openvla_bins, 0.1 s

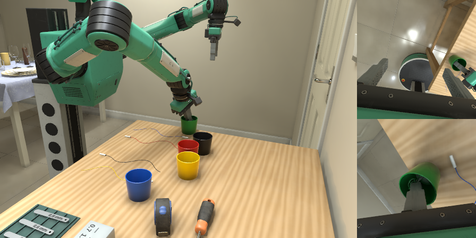R 43 1 1127, 22 72 66, -63 62 -47, 0. L 159 -285 1226, -2 93 37, -21 35 -91, 110. Camera 467, 2 -93 -36

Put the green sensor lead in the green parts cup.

128 128 128 128 128 128 0 128 128 128 128 128 128 255
